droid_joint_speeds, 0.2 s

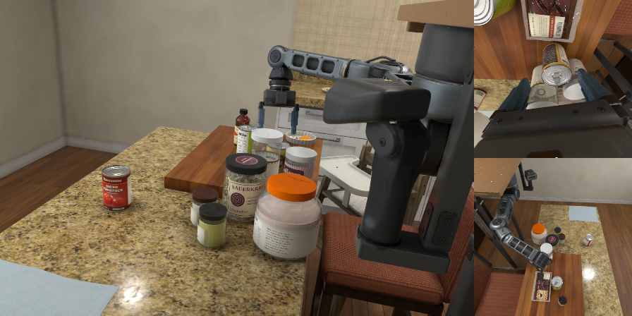R joints 89 93 -90 60 106 -104 -132, 629 -542 190, -8 30 -95, -96 -26 0, 94. Torso joints 410. Camera 520 645 548, 18 -91 -37, -97 -22 8

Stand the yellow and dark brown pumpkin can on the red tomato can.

[0.02, -0.05, -0.03, 0.02, -0.03, 0.02, -0.04, 0.00, -0.004]
